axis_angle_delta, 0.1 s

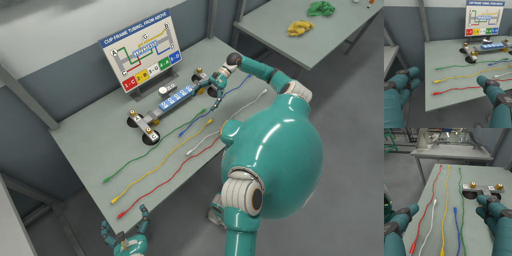R 360 -94 233, 13 86 -50, 99 -11 7, 102, tips 0 -61 145, 12 58 147, -12 58 147. L 263 500 304, 80 -40 -45, -46 -89 -1, 102, tips 0 61 146, 12 -59 147, -12 -59 147. Base. Camera 23 478 1040, 30 -43 -85, -81 -58 1

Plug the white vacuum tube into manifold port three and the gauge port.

right position: -0.9 -3.8 -2.4; rotation: -0.53 -0.38 -0.76 4.6; gripper: 8.6; thumb: 0.0 0.6 0.0; index: 0.0 -1.2 0.0; middle: 0.0 -1.2 0.0
left position: 1.9 -3.7 -3.1; rotation: 0.16 0.19 -0.97 8.3; gripper: 8.7; thumb: 0.0 -0.6 0.0; index: 0.0 1.1 0.0; middle: 0.0 1.1 0.0
base: 0.0 0.0 0.0
